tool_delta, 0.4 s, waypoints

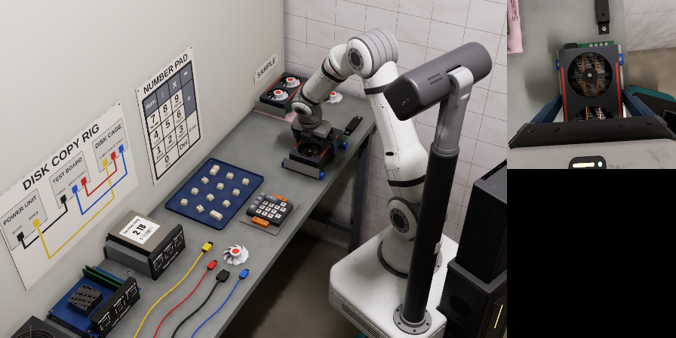R 141 1283 1583, 17 94 28, 86 0 -51, 110. Base. Camera 1328, -3 66 75, 100 4 0

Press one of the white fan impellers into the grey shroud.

R504501485500500500500
